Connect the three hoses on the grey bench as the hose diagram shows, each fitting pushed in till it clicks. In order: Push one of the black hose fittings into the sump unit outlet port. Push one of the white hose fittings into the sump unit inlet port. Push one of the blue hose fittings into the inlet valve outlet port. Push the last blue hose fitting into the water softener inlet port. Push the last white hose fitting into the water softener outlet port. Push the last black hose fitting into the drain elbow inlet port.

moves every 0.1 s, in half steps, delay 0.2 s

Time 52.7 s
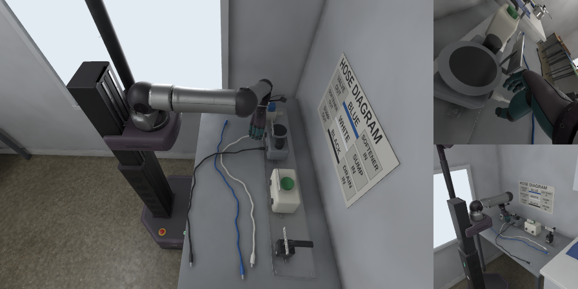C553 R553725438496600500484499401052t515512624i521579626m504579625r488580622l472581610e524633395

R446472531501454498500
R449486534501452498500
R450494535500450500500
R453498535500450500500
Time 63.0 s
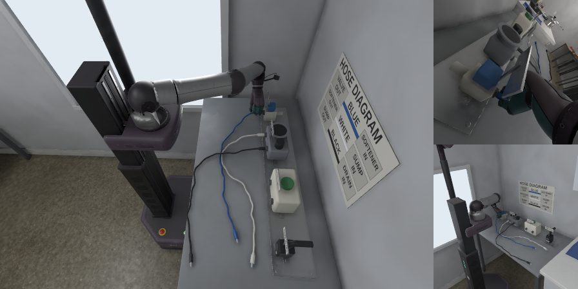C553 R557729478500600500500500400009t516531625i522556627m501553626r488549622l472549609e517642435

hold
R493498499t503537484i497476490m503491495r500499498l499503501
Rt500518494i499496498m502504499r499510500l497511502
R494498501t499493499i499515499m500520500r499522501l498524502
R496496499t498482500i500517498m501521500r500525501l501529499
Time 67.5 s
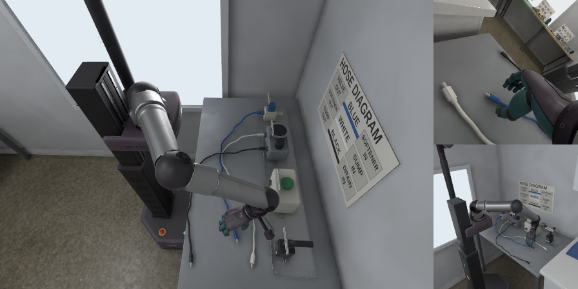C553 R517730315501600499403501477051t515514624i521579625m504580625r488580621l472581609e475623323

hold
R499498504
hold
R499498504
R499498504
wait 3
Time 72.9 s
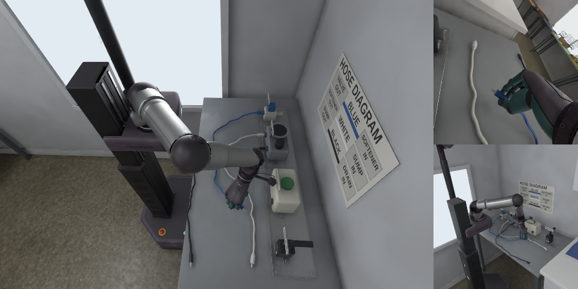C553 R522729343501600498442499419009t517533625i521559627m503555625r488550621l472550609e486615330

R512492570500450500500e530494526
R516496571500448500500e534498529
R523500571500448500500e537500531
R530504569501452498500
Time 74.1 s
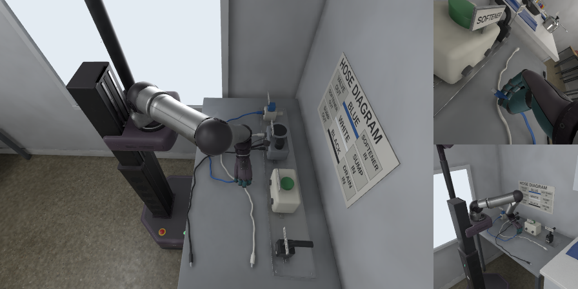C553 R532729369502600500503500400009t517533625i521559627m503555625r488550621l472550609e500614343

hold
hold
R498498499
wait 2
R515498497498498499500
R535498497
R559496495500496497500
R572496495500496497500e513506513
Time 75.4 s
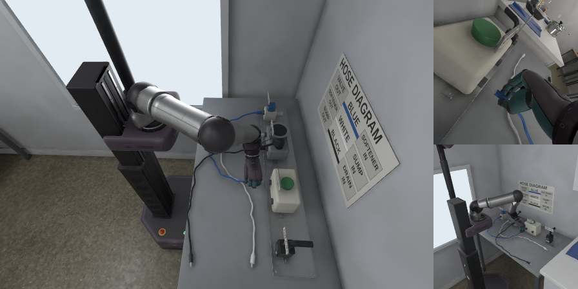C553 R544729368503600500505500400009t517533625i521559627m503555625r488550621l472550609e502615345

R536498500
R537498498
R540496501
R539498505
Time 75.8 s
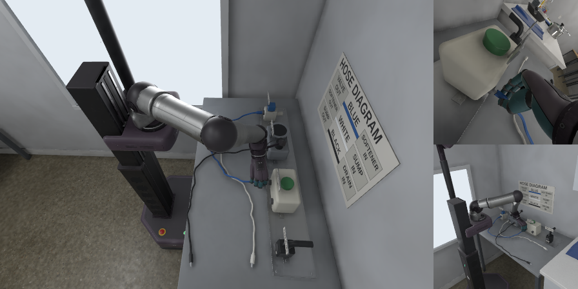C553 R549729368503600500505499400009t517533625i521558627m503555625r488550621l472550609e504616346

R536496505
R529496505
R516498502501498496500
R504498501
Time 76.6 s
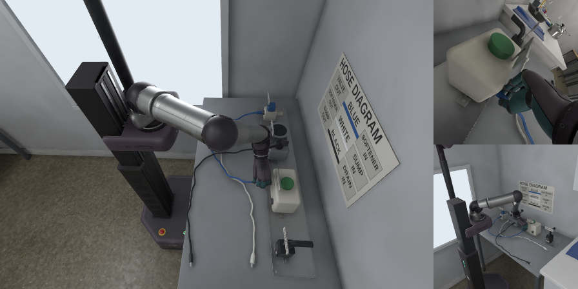C553 R552729368503600500505500400009t516533625i520559627m503556625r488551621l472550609e505617348

hold
hold
R493500499
hold
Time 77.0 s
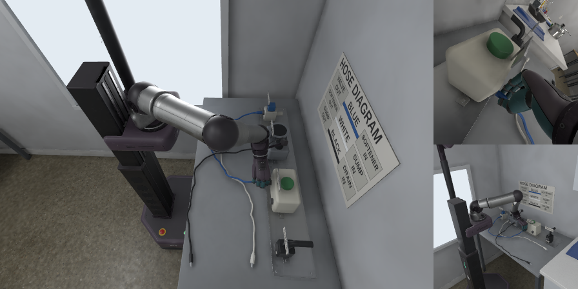C553 R551729368504600500506500400009t518533625i521559627m503555625r488550621l472550609e504616347

Rt502538482i498474489r500497499
Rt500527490i499484494m501498498r500505500l498507501
R496500499t498501498i500505498m500513500r500515501l497519502
Rt497483500i500514499m500518501r500525501l501529500
R497498498t497479500i500517499m500521501r500520501
R493488499t497479500i499518499m501514500r500511500
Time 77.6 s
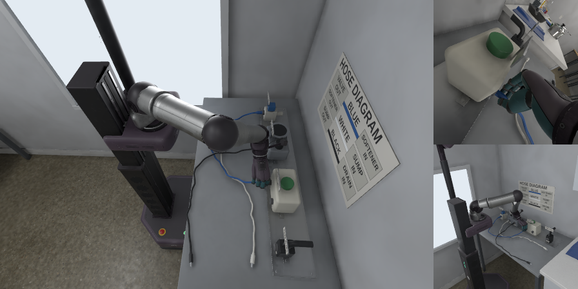C553 R551729368504600500506500400011t518534625i522561627m503558625r488555621l470557611e504616347

R488474499t499491500i499509499r500508499l501505499
R476452494500506500500t500499499e478468483
R468436483502514501500t500502500
R466438466503526500500i500499500l500501500
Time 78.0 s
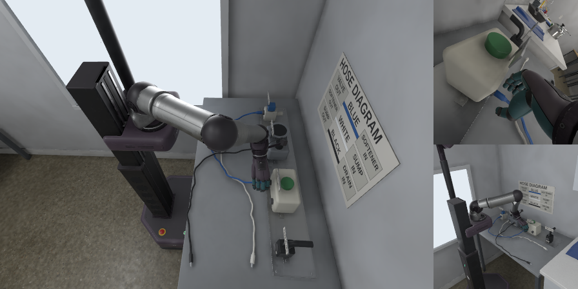C553 R550728368504600500506500400052t515512625i521580625m504579625r488575622l472580610e504615347

R472454451504538501500
R478476440506546499500
R485488435506550499500
R486496433506550499500
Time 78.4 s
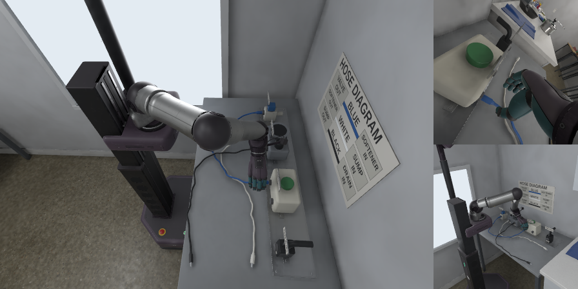C553 R546719364504600501495501400050t515514624i521579625m504579625r488580621l472582609e498609343

R489498433506550499500
R487498432506550499500
R489498433506550499500e472518471
R487498432507550498500
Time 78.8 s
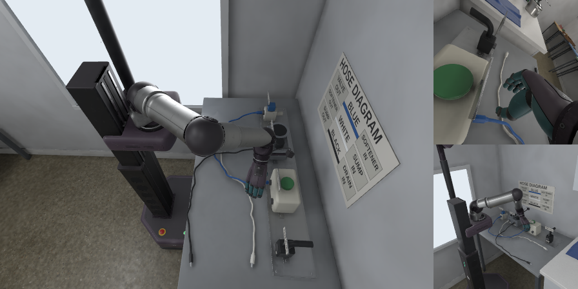C553 R544718353505600503468504405050t515514625i521579625m504579625r488580621l472582609e494609338

R487498435507550498500
R486498433505550496500
R487498435504550498500
R487498435504550495500
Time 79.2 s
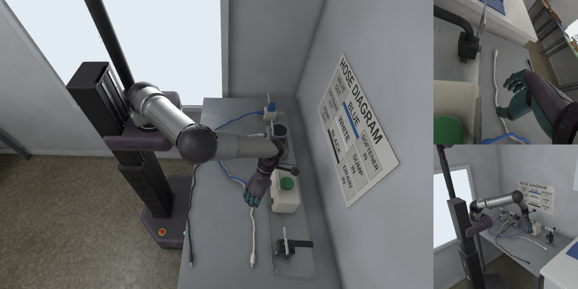C553 R542717343507600505444508417050t515514625i521579625m504579625r488580621l472582609e489611334

R489500433504550495500
R486500433504550495500
R486500433504550495500
R486502433504550495500
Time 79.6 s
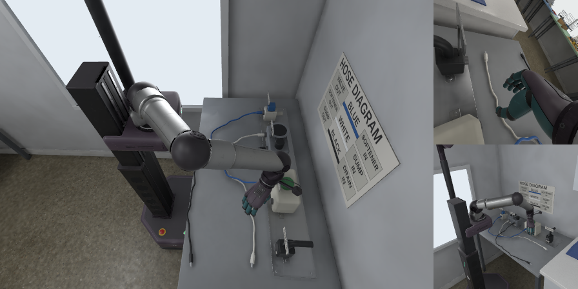C553 R541717332510599505424511436050t515514625i521579625m504579625r488580621l472582609e485613330

R487504432504552495500
R485508431504552495500
R485512431502550494500
R484516429502550494500
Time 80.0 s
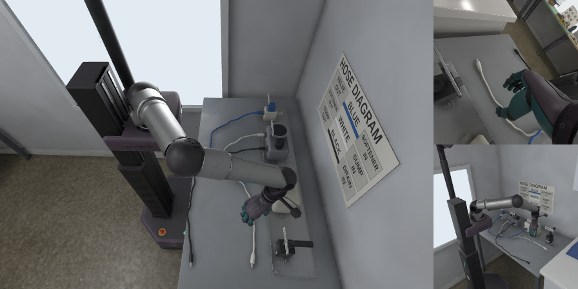C553 R539718322513599504410514459050t515514625i521579625m504579625r488580621l472582609e482616327

R483522427502550494500
R483526424499550494500
R482532423499550494500
R481536427499548494500
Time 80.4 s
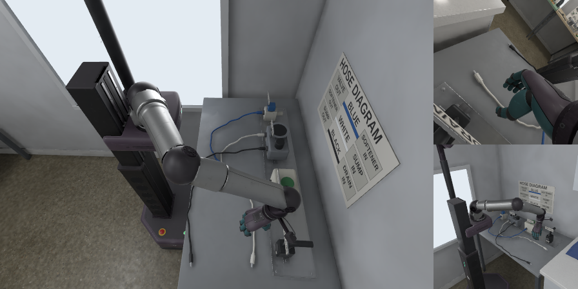C553 R537720310517599501403517485050t515514625i521579625m504579625r488580621l472582609e479621325

R480536431499544494500
R484532445499534494500
R488524460500524497500
R493514479
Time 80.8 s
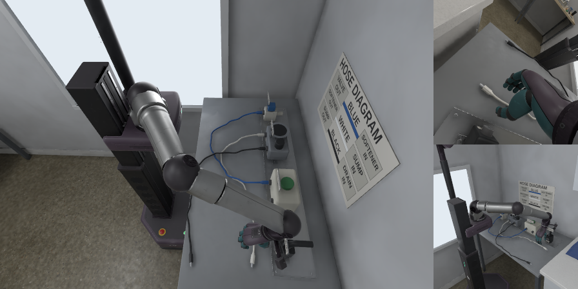C553 R535726298519598497403519511050t515514625i521579625m504579625r488580621l472582609e478629324

R496506492
R497500498498502499500
hold
R497498500
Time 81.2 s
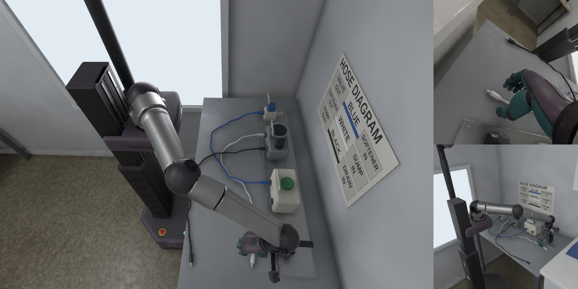C553 R534729293520598495404520521050t515514625i521579625m504579625r488580621l472582609e479634324

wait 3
R499498504
hold
R499496504
hold
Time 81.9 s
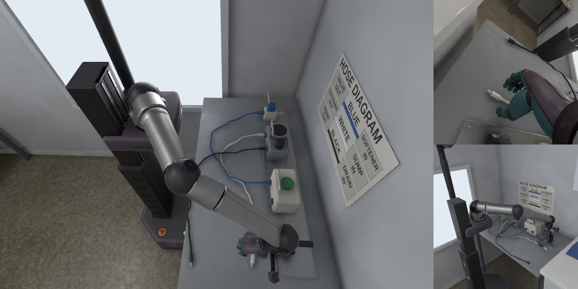C553 R534729293520598494405521522050t515514625i521579625m504579625r488580621l472582609e478633324

hold
R499498502
hold
hold
R499516502t500512500i500488500m500488500r500488500l500489500
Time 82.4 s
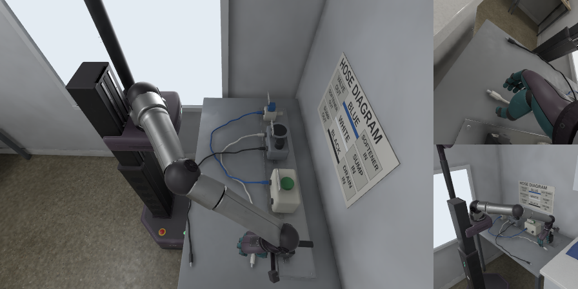C553 R534729293520598494405521522050t515514625i521579625m504579625r488580621l472582609e478633324

R497532500499500502500
R497550500t500511500i500489500m500489500r500489500l500489500
R496554502t501509498i500496499m500498499
R489544504501500506500t500503500i500498500m500498500
R479530507501500511500t501508498i500495499m500497499
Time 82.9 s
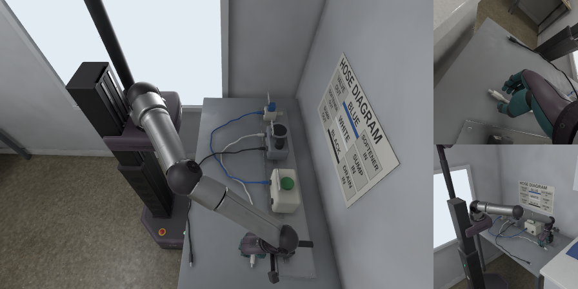C553 R534733293520598494405521522028t515525625i521568625m504568625r488568621l472571609e480636325

R471514508503500515500t500498501i500500501m500498501
R465506509504500518500t501507498i500496499m500498499r500497500l500497500
R463502509505500519500t499496501i500503501m500501501r500500501l500499500
R464502510504500521500i500504501
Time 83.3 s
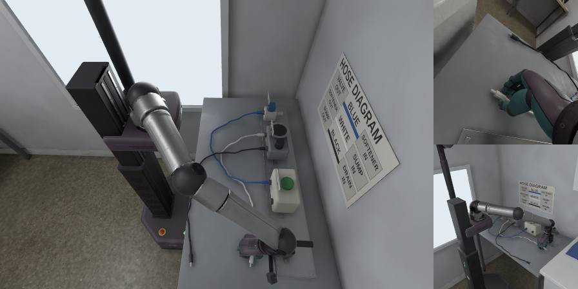C553 R531739293515599495404516522018t516531624i521563625m504565625r488566621l472569610e482641327

R467502510504500521500t499495501i500505501r500501500l500501500
R470502510504500518500i500505501
R477502507m500501500
Rt500501500i501503501
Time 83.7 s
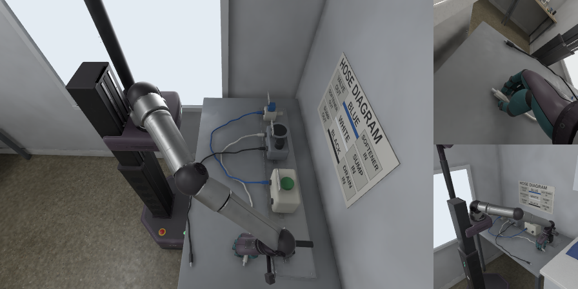C553 R526739294505600497403505522022t515528624i521564625m504565625r488566622l472568610e483643328

hold
hold
Ri500502500
hold
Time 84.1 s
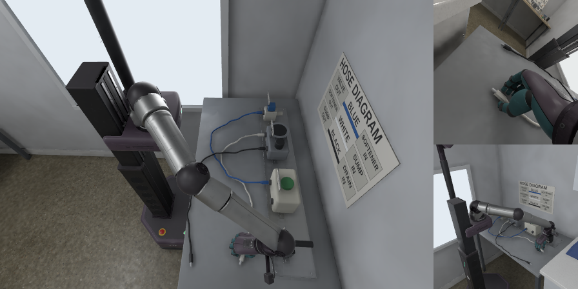C553 R523739295500600498402500522025t515527625i521567626m504566625r488566622l472568610e484644328

Rt500507500i500495500m500495500r500495500l500494500
Rt500506500
R498502503t500506500i500493500m500495500r500495500l501494500
Rt500507500i499493500m500495500r500495500l501494500
Rm500495500r500495500l500494500
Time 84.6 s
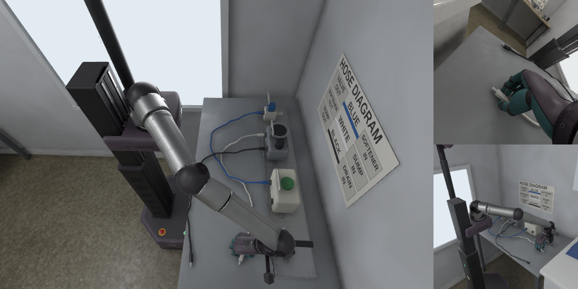C553 R523739295500600498402500522019t515530625i522564626m504562625r488562622l472563610e484644328

Rt500502499i500499499m500495500r500495500l500494500
Rm500495500r500495500l500495499
Rt501513497i500491498m500498499r500494500
Rt502528491i499484495m500496497r500496500
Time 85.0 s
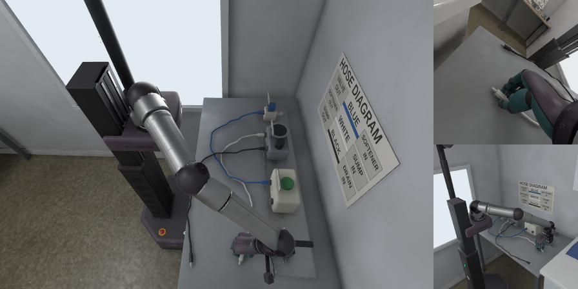C553 R523739295500600498402500522014t515530626i521561627m504557626r488557622l472556610e484644328

Rt504539483i498478492m501493495
Rt505540480i498477490m501491495
hold
hold
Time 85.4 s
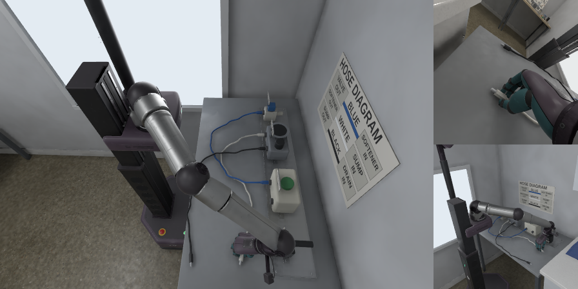C553 R523739295500600498402500522010t514533625i520559626m504557625r487552622l472553609e484644328

Rr501493497
hold
hold
hold
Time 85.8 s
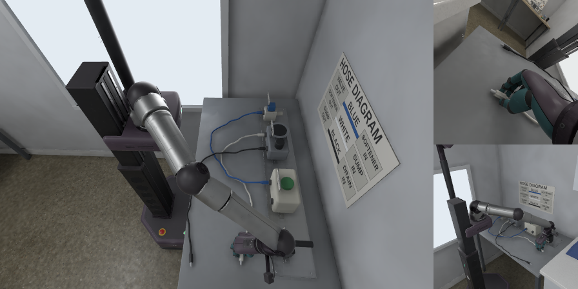C553 R523739295499600498402500522009t514534625i525559626m505558625r487554623l472553609e484644328

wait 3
R497490500
R498476506500496500500
R498460516500484500500
R500452530500472500500
R500458543500460500500
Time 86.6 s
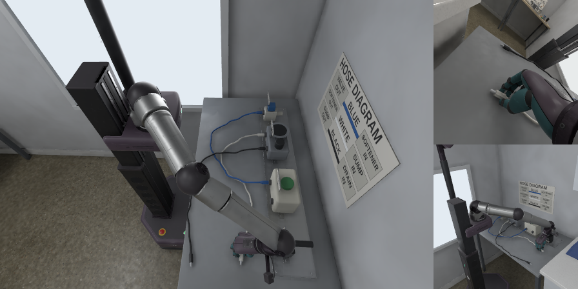C553 R523739295499600498402500522009t514534625i525559626m505558625r487553623l472553609e484643328

R499470550500452500500
R498480554500448500500
R500486556500446500500
R500490556500446500500
